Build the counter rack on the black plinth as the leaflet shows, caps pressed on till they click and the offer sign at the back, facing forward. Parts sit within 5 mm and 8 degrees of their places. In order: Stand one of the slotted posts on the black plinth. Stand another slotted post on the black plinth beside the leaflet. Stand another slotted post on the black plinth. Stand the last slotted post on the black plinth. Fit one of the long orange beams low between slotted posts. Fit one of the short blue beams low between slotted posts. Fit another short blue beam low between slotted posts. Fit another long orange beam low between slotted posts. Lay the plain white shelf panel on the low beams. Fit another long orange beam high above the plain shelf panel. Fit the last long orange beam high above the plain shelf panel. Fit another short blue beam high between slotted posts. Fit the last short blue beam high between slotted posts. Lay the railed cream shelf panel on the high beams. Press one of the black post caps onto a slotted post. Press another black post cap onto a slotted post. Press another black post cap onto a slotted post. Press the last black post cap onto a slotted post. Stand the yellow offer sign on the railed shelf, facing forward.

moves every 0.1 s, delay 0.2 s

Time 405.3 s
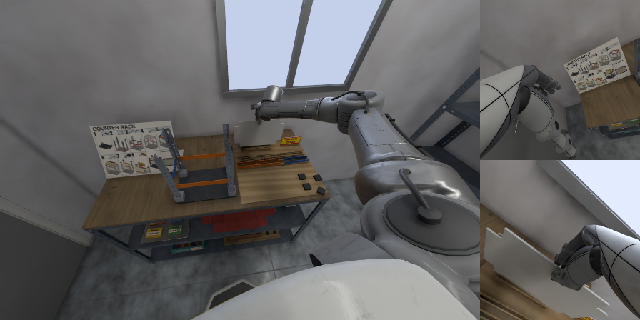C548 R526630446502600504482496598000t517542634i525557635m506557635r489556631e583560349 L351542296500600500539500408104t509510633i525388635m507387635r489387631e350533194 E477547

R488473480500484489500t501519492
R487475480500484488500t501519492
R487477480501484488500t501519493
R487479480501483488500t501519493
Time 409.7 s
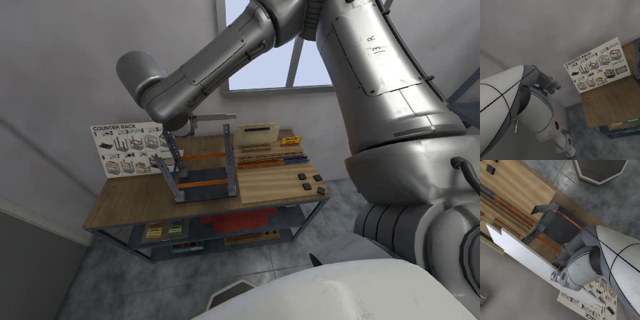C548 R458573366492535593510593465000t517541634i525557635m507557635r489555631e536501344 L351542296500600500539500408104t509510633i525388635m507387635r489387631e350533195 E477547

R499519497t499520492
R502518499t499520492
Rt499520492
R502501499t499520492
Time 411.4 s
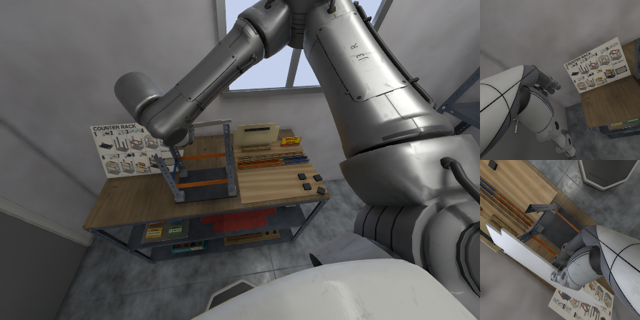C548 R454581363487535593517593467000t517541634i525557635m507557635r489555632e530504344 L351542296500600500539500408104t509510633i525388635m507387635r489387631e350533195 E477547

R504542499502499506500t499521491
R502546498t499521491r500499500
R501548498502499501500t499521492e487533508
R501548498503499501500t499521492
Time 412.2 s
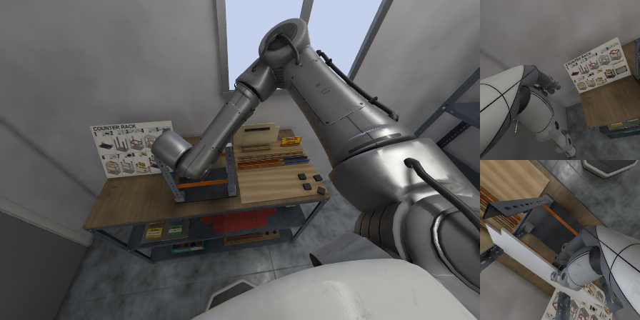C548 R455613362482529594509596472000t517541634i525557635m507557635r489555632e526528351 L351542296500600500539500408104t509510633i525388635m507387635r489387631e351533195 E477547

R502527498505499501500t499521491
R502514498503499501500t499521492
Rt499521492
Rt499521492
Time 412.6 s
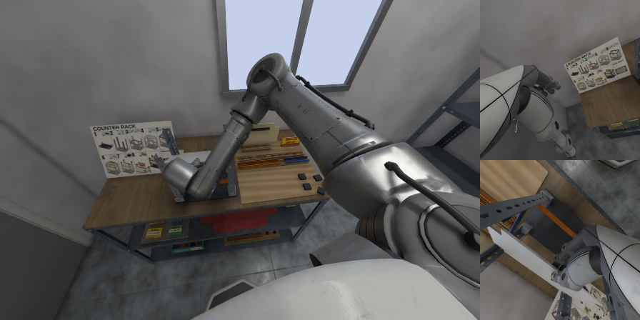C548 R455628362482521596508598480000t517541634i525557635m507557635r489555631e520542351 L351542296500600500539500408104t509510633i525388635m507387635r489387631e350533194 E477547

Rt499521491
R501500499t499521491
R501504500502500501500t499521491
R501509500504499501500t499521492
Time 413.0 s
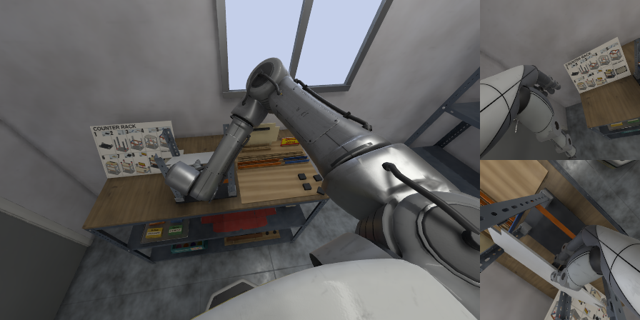C548 R455629362481520596508598481000t517541634i525557635m507557635r489555631e520543352 L351542296500600500539500408104t509510633i525388635m507387635r489387631e350533195 E477547

R502512500505499501500t499521492
R502513499505499501500t499521492
R502512499505499501500t499521491r500499500
R502511499504500501500t499521491
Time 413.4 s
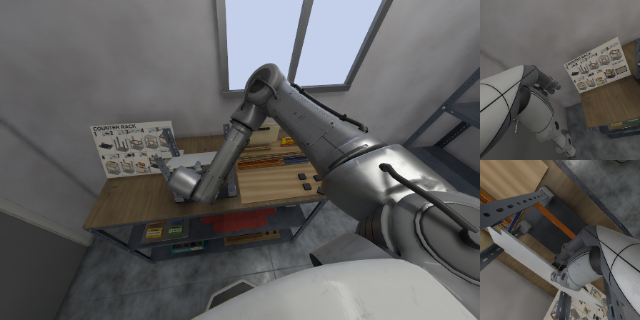C548 R455632362481516597507599485000t517541634i525557635m507557635r489555631e519547351 L351542296500600500539500408104t509510633i525388635m507387635r489387631e350533195 E477547

R502506499t499521491i498492497m499494497
Rt499521492r500498499
Rt499521492
Rt499521492
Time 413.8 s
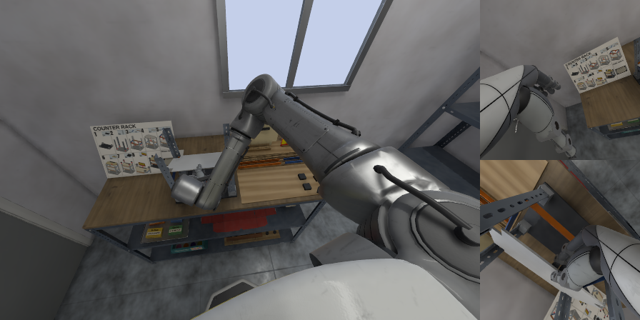C548 R455637362480512597506599489000t517541634i525557635m507557635r489555632e517552351 L351542296500600500539500408104t509510633i525388635m507387635r489387631e350533195 E477547

R501501499t499522492
R502510497497500500500t499522491
R502518496493500499500t499516494i499494498m500496498r500499500
R502514497490500499500t499505498i500498499m500499499r500499500
R501505500489499499500t500499500i500500499m499500500r500500499
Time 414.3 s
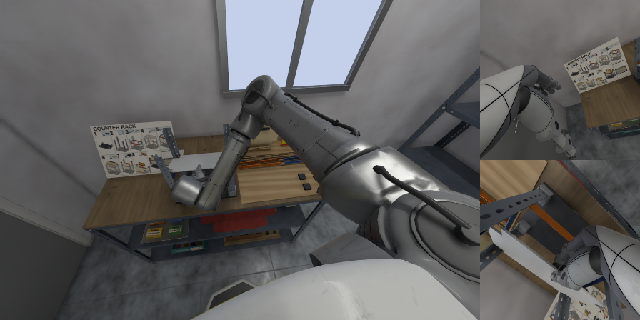C548 R455639362480513597506599488000t517541634i524557635m507557635r489555632e517553351 L351542296500600500539500408104t509510633i525388635m507387635r489387631e350533195 E477547

R501499502488500499500t500499500i500501500m500501500r500500499
R501498502488500499500t500499500r500501500
R501499501488500499500t500499500i500501500m500501500r500501500
R502501501488500499500t500497500i500503500m500503500r500503500
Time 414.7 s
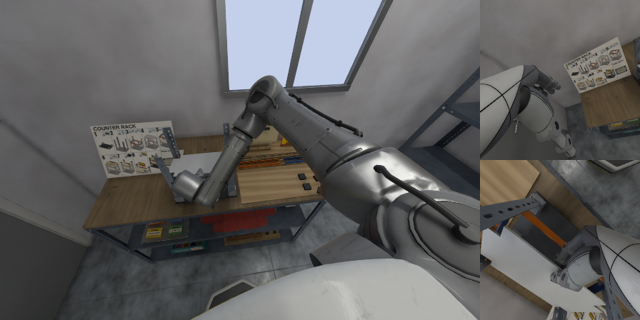C548 R455643361480526595508597475002t517540634i524558635m506557635r489556632e521553352 L351542296500600500539500408104t509510633i525388635m507387635r489387631e350533195 E477547

R501501501487500498500t499495500i500506500m500507500r500509500
R502501500487500498500t499497500r500510500
R501501498488500499500i500503500r500508499e503490501
R502502496488500499500i500501500r500502499
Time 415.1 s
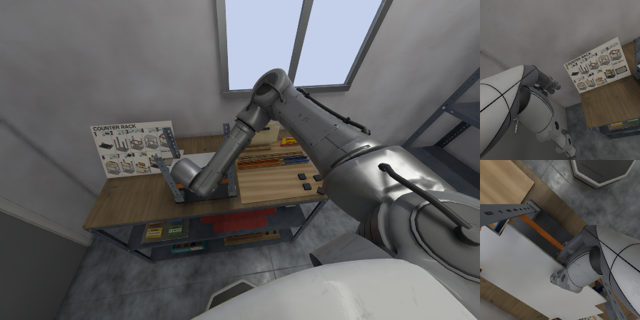C548 R455644361481544588511590457009t516537634i524562635m507562635r489562632e524549353 L351542296500600500539500408104t509510633i525388635m507387635r489387631e350533195 E477547

R502501495490500499500r500499500
R502502494492500499500r500498500
R502502494493500499500
R502502493494500499500
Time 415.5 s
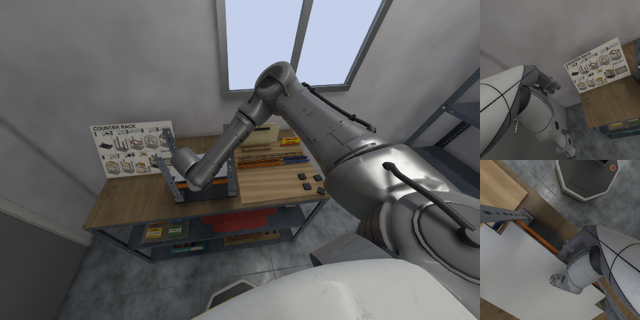C548 R455646360482557580512582444015t516535634i525566636m507566636r489568631e526546353 L351542296500600500539500408104t509510633i525388635m507387635r489387631e350533195 E477547

R503504493r500498500
R503506493
R503508494
R502508494
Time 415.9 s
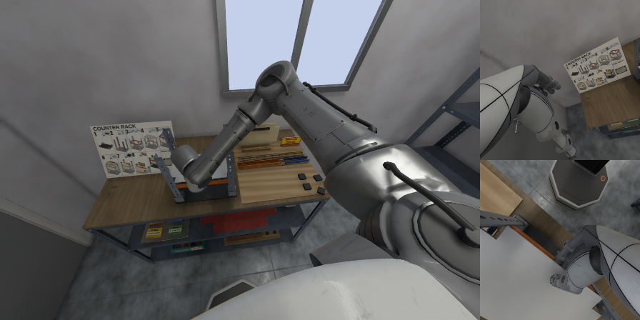C548 R455647358483564575513577437015t516535634i525566636m507566636r489567631e526546353 L351542296500600500539500408104t509510633i525388635m507387635r489387631e350533195 E477547

R503503488r500501500
R504496481
R505489475
R505485474
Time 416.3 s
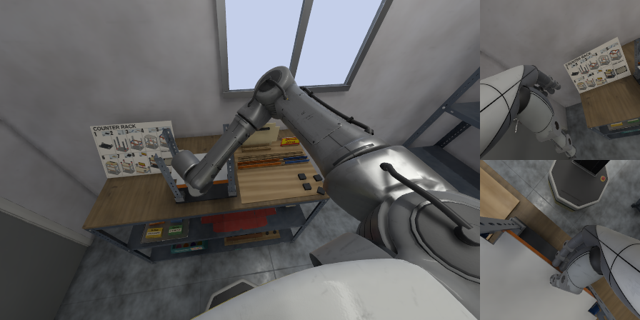C548 R456651355483564575513577437015t516535634i525566636m507566636r489566631e525548353 L351542296500600500539500408104t509510633i525388635m507387635r489387631e350533195 E477547

R503488483
hold
hold
hold
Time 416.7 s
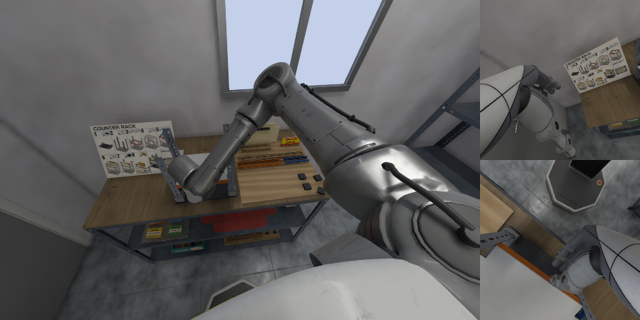C548 R457646345483564575513577437014t516535634i525566636m507566636r489567631e525546353 L351542296500600500539500408104t509510633i525388635m507387635r489387631e350533195 E477547

R502499500
R503498498
R509497496500504502500
R517497494499508504500t500501500i500499500r500499500
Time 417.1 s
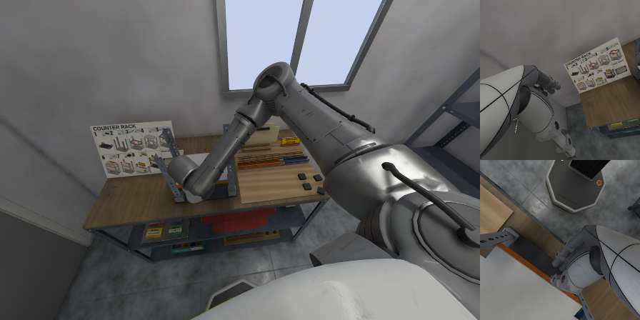C548 R457646345483564575513577437014t516535634i525566636m507566636r489567631e525546353 L351542296500600500539500408104t509510633i525388635m507387635r489387631e350533195 E477547

R526499495498512507500
R532501497498514508500
R534503500498516509500
R533504501498517509500
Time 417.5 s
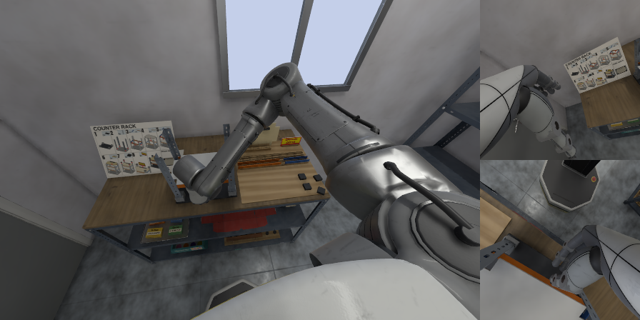C548 R462645344486564575506576436014t516536634i525565636m507566636r489566631e532547355 L351542296500600500539500408104t509510633i525388635m507387635r489387631e351533195 E477547

R531505502498517509500
R530505504498517509500
R529505505498517509500
R528504505498517509500
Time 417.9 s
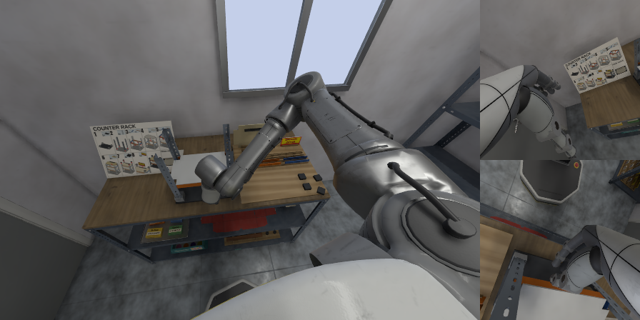C548 R476647344497566575478573435013t516536634i525565636m507566635r489566631e549553356 L351542296500600500539500408104t509510633i525388635m507387635r489387631e350533195 E477547

R527505506498517509500
R526505507498517508500
R525505508499517508500
R523505508499518509500
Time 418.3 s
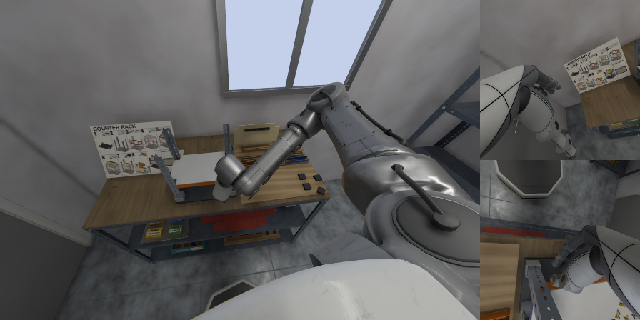C548 R488649347507569572454566441013t516536634i525565636m507566635r489566631e566559355 L351542296500600500539500408104t509510633i525388635m507387635r489387631e350533195 E477547

R523505509498518509500
R522504510498517509500
R523505511498517509500
R522505511498517509500e528505487
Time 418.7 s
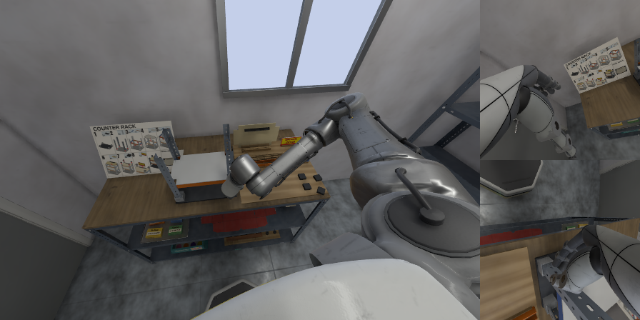C548 R497652350516572567433558454013t516536634i525565636m507566635r489566631e580564350 L351542296500600500539500408104t509510633i525388635m507387635r489387631e350533195 E477547

R521505511498518508500e524504488
R520505511498518508500
R519505512499517508500
R519505513499517509500
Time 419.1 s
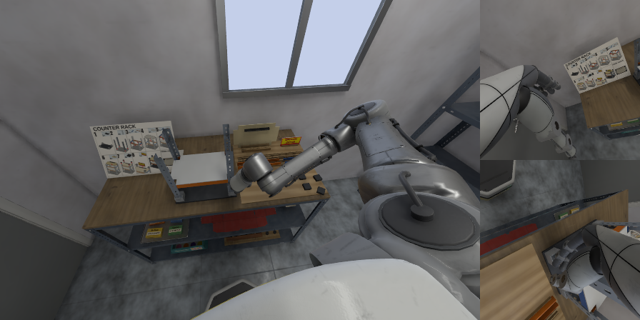C548 R506654355523577560417547471013t516536634i525565636m507566635r489566631e592567345 L351542296500600500539500408104t509510633i525388635m507387635r489387631e350533195 E477547

R518505514498517509500
R518505514498518509500
R518505515498518508500
R517505515499517508500
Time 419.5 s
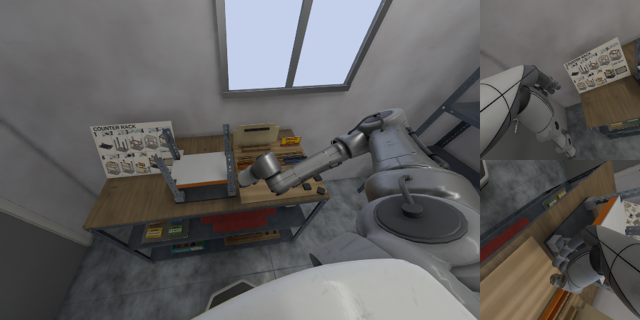C548 R512656359527581552408538489013t516536634i525565636m507566635r489566631e602569339 L351542296500600500539500408104t509510633i525388635m507387635r489387631e350533195 E477547

R516505517499517508500
R515505516499517508500
R515505517498518508500
R514505518498518509500
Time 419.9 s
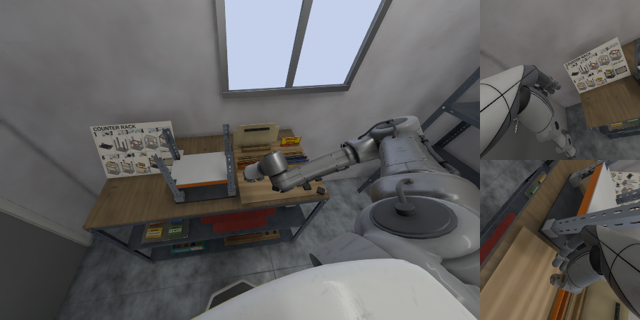C548 R520659366529586541404525515013t516536634i525565636m507566635r489566631e608572334 L351542296500600500539500408104t509510633i525388635m507387635r489387631e350533195 E477547

R513505519499518509500
R512505520499518508500e503508495
R511505520499517508500e501507497
R511505521499517508500
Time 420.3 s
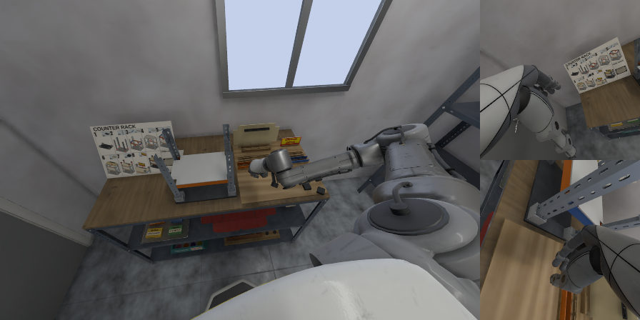C548 R525662372529590532408516536013t516536634i525565636m507566635r489566631e612575330 L351542296500600500539500408104t509510633i525388635m507387635r489387631e350533195 E477547

R510506521499518508500
R508505522499518508500
R508505522499518508500
R507504523499517508500
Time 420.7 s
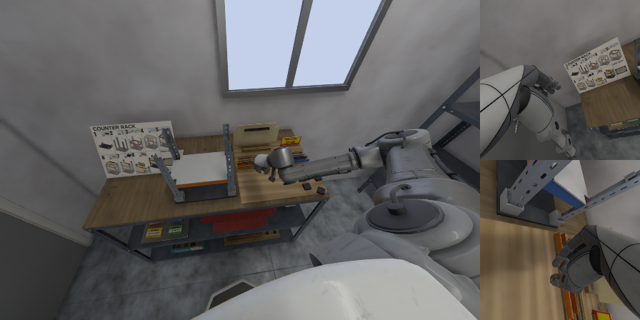C548 R529664382524595522420507560013t516536634i525565636m507566635r489566631e613577329 L351542296500600500539500408104t509510633i525388635m507387635r489387631e350533195 E477547

R506505524499518508500
R504505525499518508500
R503506525499518508500
R502505526499518508500
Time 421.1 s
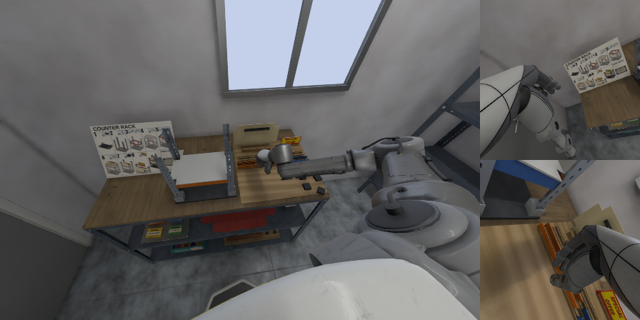C548 R531666392518597514438500578013t516536634i525565636m507566635r489566631e611583328 L351542296500600500539500408104t509510633i525388635m507387635r489387631e350533195 E477547

R500505527500518508500
R498504528500517508500e482514506
R497505527500517507500
R496504527500516507500
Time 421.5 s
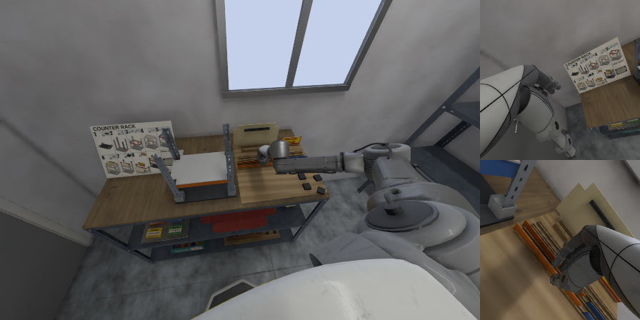C548 R532669402509599508460496592013t516536634i525565636m507566635r489566631e607589328 L351542296500600500539500408104t509510633i525388635m507387635r489387631e350533195 E477547

R495506522500513505500
R496504517500509504500
R498502509500505502500
hold
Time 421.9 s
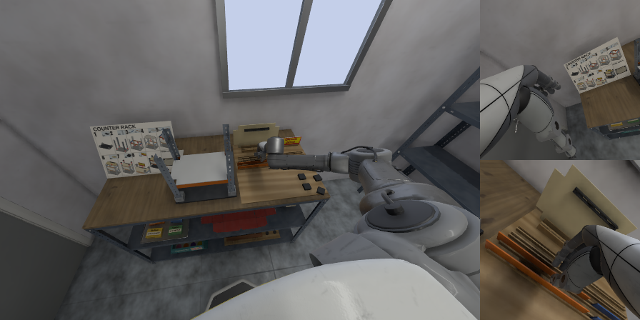C548 R530672412501600505480495598013t516536634i525565636m507566635r489566631e599595331 L351542296500600500539500408104t509510633i525388635m507387635r489387631e350533195 E477547

hold
hold
R500499499
hold
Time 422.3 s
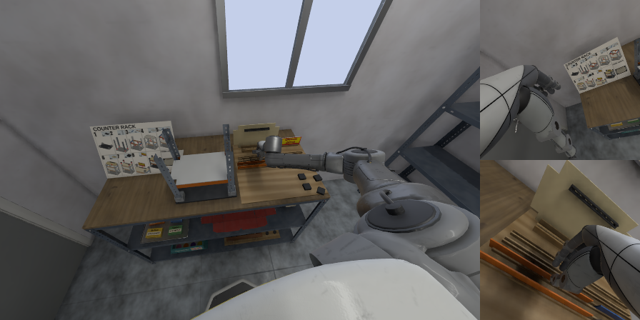C548 R529673416499600505487495599013t516536634i525565636m507566635r489566631e597596331 L351542296500600500539500408104t509510633i525388635m507387635r489387631e350533194 E477547

R499499499
R499499499
hold
hold
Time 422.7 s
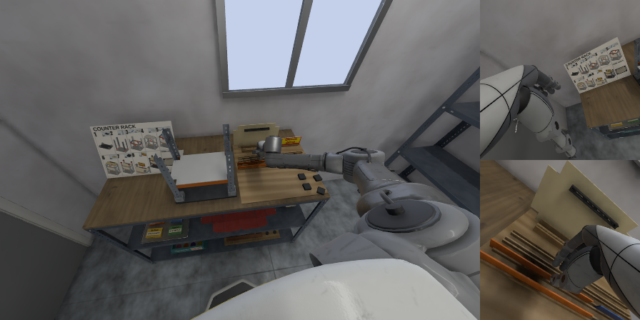C548 R529673416499600505486495599013t516536634i525565636m507566635r489566631e597596331 L351542296500600500539500408104t509510633i525388635m507387635r489387631e350533194 E477547

hold
R500507502
R500515506
R500521506499499500500
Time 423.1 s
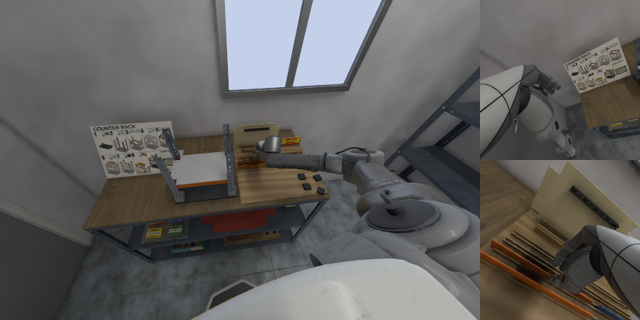C548 R528673416499600505486495599013t516536634i525565636m507566635r489566631e596596331 L351542296500600500539500408104t509510633i525388635m507387635r489387631e350533194 E477547

R500521504
R500519501
R500515499
R501508498
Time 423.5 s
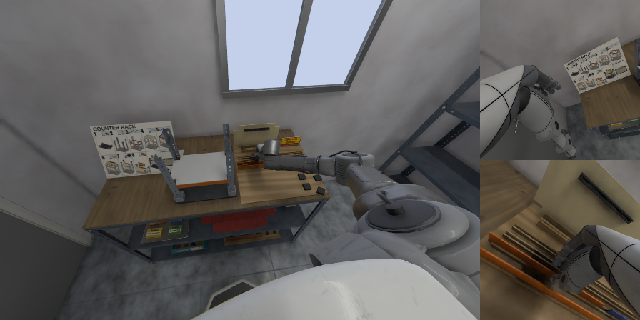C548 R528681418499600504485496599013t516536634i525565636m507566635r489566631e592600331 L351542296500600500539500408104t509510633i525388635m507387635r489387631e350533194 E477547

hold
hold
Rt500502500i500498500m500498500r500498500
Rt501505500i500494500m500495500r500495500
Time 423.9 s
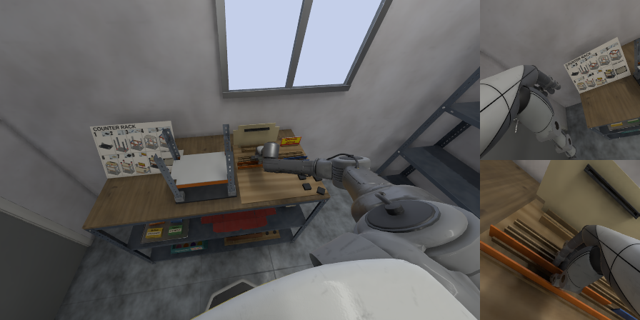C548 R528685418499600504485496599013t516536634i525565636m507566635r489566631e590603331 L351542296500600500539500408104t509510633i525388635m507387635r489387631e350533194 E477547

Rm500495500r500495500
Rt501505500i500494500m500494500r500494500
Rt501504500i500494500m500494500r500494500
Rt501504500m500499499
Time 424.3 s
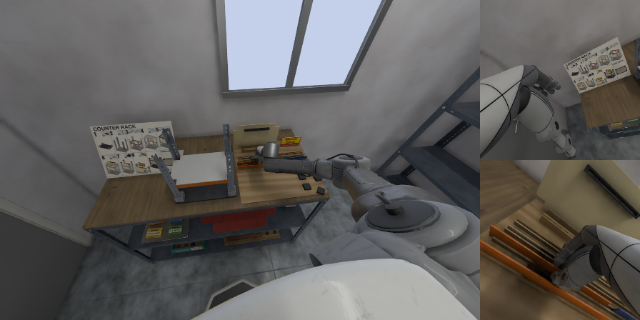C548 R528685418499600504485496599005t517540634i525560636m507561636r489561632e590603331 L351542296500600500539500408104t509510633i525388635m507387635r489387631e350533194 E477547

Rt500504498i499497498m500498498
Rt501510496i499495497m499496497
Rt502516494i498492496m499494498r500497499
Rt502516494
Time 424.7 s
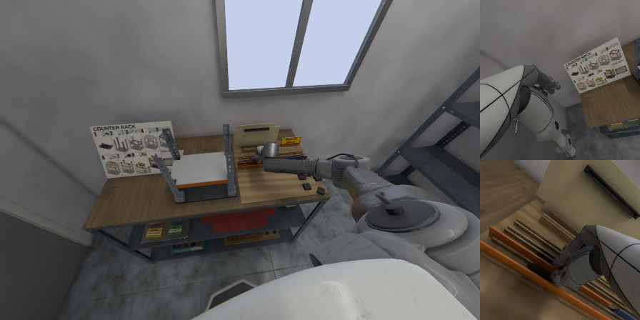C548 R528685418499600504485496599001t517541635i525557636m507560636r489557632e590603331 L351542296500600500539500408104t509510633i525388635m507387635r489387631e350533194 E477547

Rt501515495r500496498
R501498499t501515494i499491496m500494497e498497503
R501495499t501514494e499496504
R501488499t501514495e502494504
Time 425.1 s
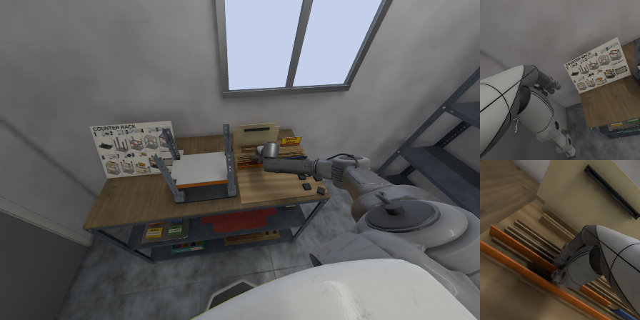C548 R528685418499600504485496599000t517543634i525557636m506559636r489557632e590603330 L351542296500600500539500408104t509510633i525388635m507387635r489387631e350533194 E477547

R500480498t501514495e505491504
R501473497t501515495m500497499e509486504
R501468494t501515495r500497499e511483504
R501467492t501515495r500498499e513482503
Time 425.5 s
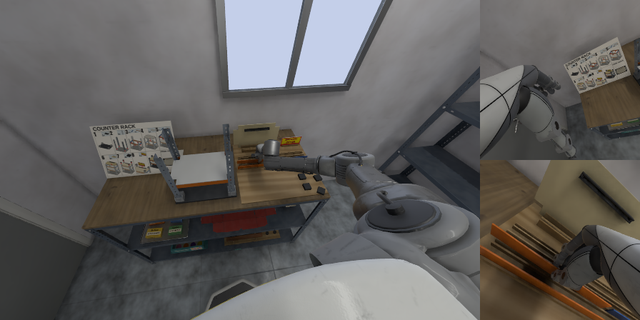C548 R528680418499600504485496599000t517542634i526557635m506557635r489556631e592600331 L351542296500600500539500408104t509510633i525388635m507387635r489387631e350533194 E477547

R502470490t501515495i497491497e512484502
R502481493t501515495r500497499e507490502
Rt501515494e501496502
R500499499500500500500t501514495i498490496
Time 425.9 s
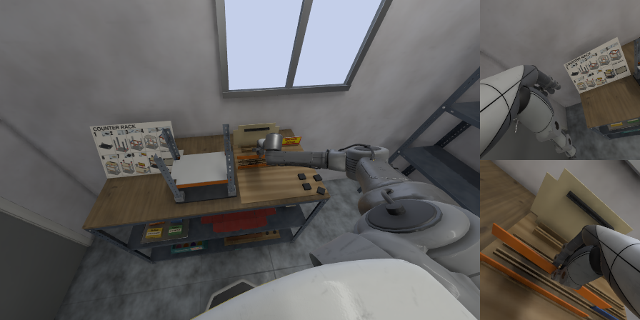C548 R528669415499600505485495599000t517543634i525557635m506557635r488556632e598594332 L351542296500600500539500408104t509510633i525388635m507387635r489387631e350533194 E477547

R500499499t501514495
Rt501514495
Rt501514495
Rt500514495
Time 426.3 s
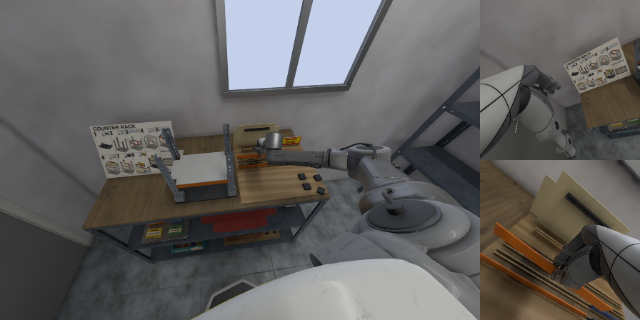C548 R528667415499600505486495599000t517543634i524558636m506557635r488556632e599592332 L351542296500600500539500408104t509510633i525388635m507387635r489387631e350533194 E477547

R501498499t500514495
R502498499t500514495
Rt500514495
Rt500514495m500498499
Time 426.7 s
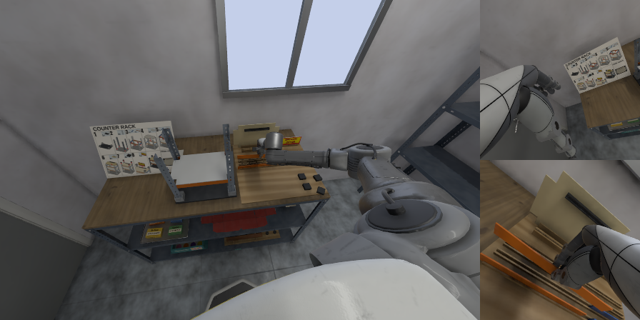C548 R529667415499600505486495599000t517543634i524558636m506557635r488556632e599592332 L351542296500600500539500408104t509510633i525388635m507387635r489387631e350533194 E477547

Rt500514495
Rt500514495
R500493496t500514495
R500483492t500514495
R499472486500499500500t500514495
R497464478t500514495
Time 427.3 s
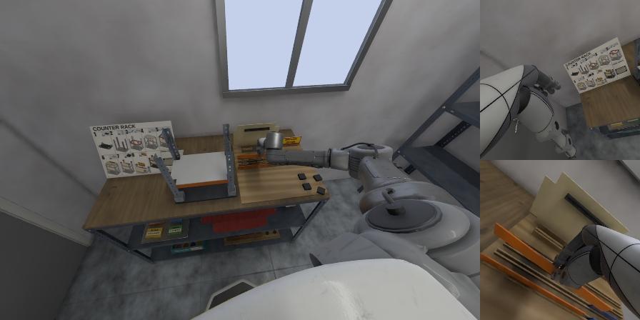C548 R529665414499600505486495599000t517543634i524558636m507557635r488556632e600592332 L351542296500600500539500408104t509510633i525388635m507387635r489387631e350533194 E477547

R492459472499499499500t500514495r500497499e512478502
R486457468499498499500t500514495e508477504
R480457469499498499500t500514494e502480507
R475458471499498499500t499514494e496485509
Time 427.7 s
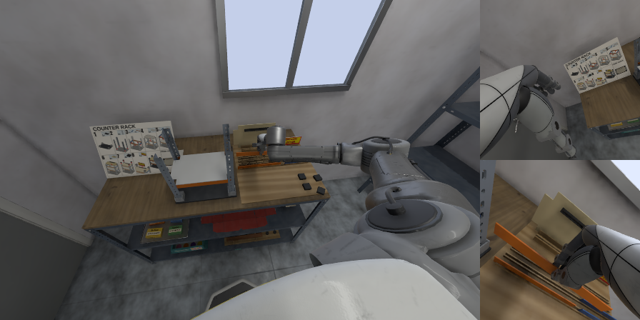C548 R526651405500600505484495599000t517543634i524558636m507557635r488555632e605585331 L351542296500600500539500408104t509510633i525388635m507387635r489387631e350533194 E477547

R471460473499498499500t499515494e490489512
R466461476499498500500t499515495e483492515
R463464479499498500500t499515495e475493519
R459465482t499515495
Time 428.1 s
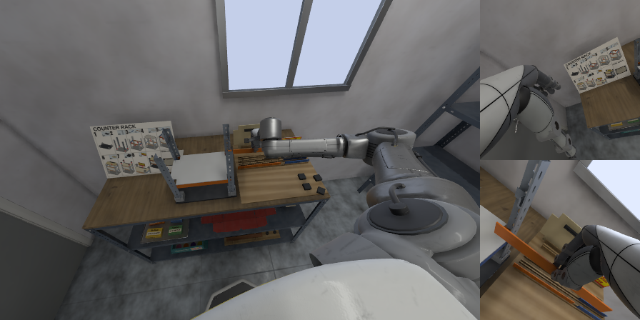C548 R518637395501600505482495598000t517543634i524557636m507557635r488555632e605579334 L351542296500600500539500408104t509510633i525388635m507387635r489387631e350533195 E477547

R456467485499498500500t499515494
R454469489t499515494
R452472492499499500500t499515494r501497498
R451474495499499501500t499514495e451494521
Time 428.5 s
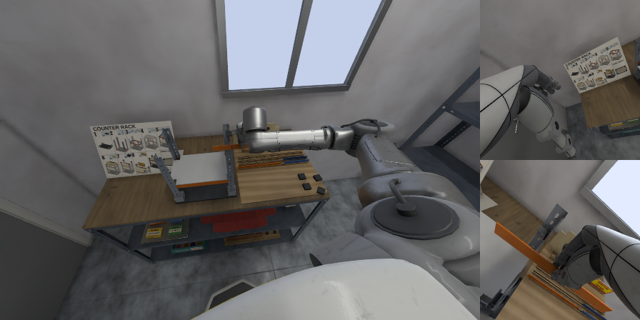C548 R499621387500600504479496598000t517543634i524558636m507557635r488555632e595577341 L351542296500600500539500408104t509510633i525388635m507387635r489387631e350533195 E477547

R451476498t499514495m500499499e451493518
R450477500500499501500t499514495r500499499e449492516
R449480502500499501500t499515495
R449482504t499515495
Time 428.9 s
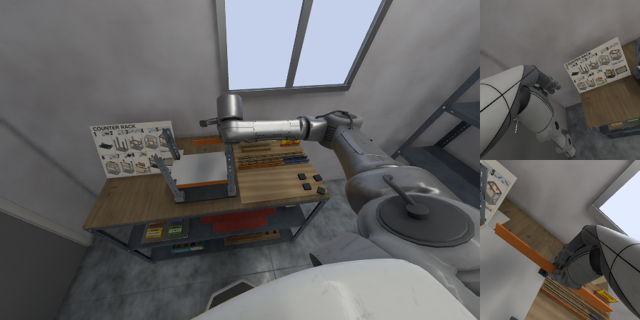C548 R479612385500600503478497598000t517543634i524558636m507557635r489555631e576575349 L351542296500600500539500408104t509510633i525388635m507387635r489387631e350533194 E477547

R453486506500500502500t499514495
R459489507t498514495
R470496506t498514495
R483504503t498514495
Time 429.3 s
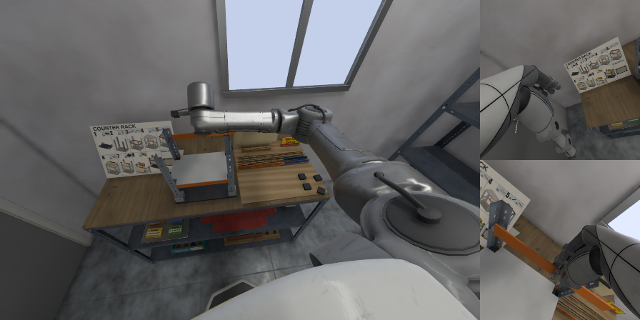C548 R458605387499600502478498598000t517543634i524558636m507558635r489556631e555572353 L351542296500600500539500408104t509510633i525388635m507387635r489387631e350533194 E477547

R494514502t498514495
R499522502t498514495e498510497
R501523505t498514495
R501518510t498514495
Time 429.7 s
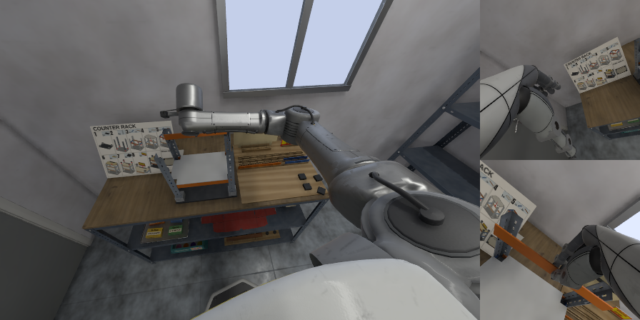C548 R451609389498600502478497598000t517543634i524558636m507558635r489556631e546573353 L351542296500600500539500408104t509510633i525388635m507387635r489387631e350533194 E477547

R500511516t498514495
R499504520t498514495
R499500517t498514495
Rt498514494m500499500
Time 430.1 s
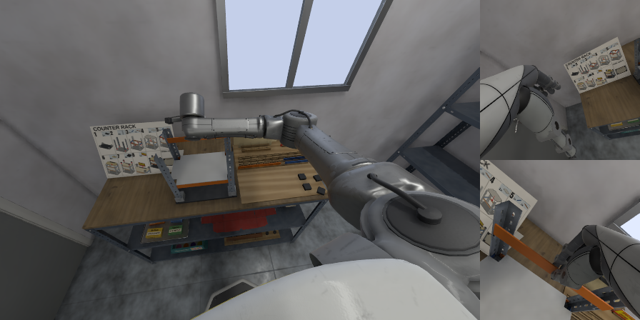C548 R450616394498600502478497598000t517543634i524558636m507558635r489556631e545576352 L351542296500600500539500408104t509510633i525388635m507387635r489387631e350533194 E477547

Rt498514494
R502498499t498514495
Rt498514495r500498499
R502500502t498514495
